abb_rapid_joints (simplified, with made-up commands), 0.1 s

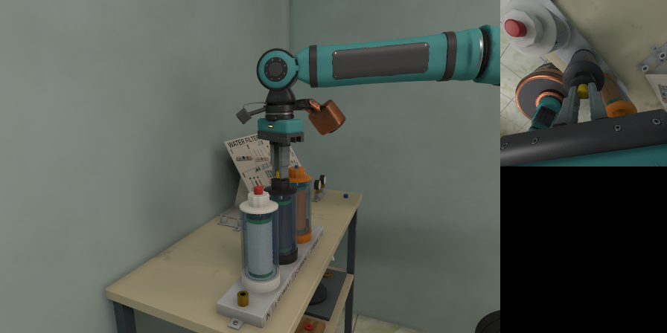R joints -27 -6 98 0 88 135, 532 245 240, 0 0 -100, 95 -30 0, 17. Camera 119 827 421, 64 -74 -23, -76 -65 -3
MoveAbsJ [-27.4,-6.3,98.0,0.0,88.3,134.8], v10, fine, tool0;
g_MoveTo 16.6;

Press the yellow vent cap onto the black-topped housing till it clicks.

MoveAbsJ [-27.5,-6.4,99.2,0.0,87.1,134.8], v60, fine, tool0;
g_MoveTo 0.0;
